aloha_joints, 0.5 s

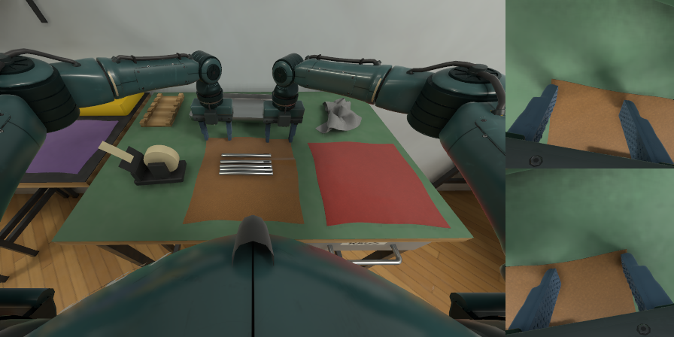R joints 91 16 -99 65 95 -83 49, 563 -86 836, 0 0 -100, 0 -100 0, 64. L joints 95 19 -104 67 98 -80 46, 569 114 840, 1 0 -100, 0 -100 0, 65. Torso joints 301. Base. Head 0 50. Camera 106 0 1225, 64 0 -77, 0 -100 0
[1.650, 0.340, -1.812, 1.170, 1.719, -1.401, 0.805, 0.59, 1.595, 0.282, -1.729, 1.142, 1.656, -1.448, 0.849, 0.58, 0.301, 0.000, 0.000, 0.000, 0.001, 0.872]

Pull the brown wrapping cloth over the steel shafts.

[1.642, 0.340, -1.813, 1.169, 1.714, -1.395, 0.805, 0.59, 1.587, 0.278, -1.731, 1.139, 1.650, -1.440, 0.850, 0.58, 0.301, 0.000, 0.000, 0.000, 0.003, 0.872]
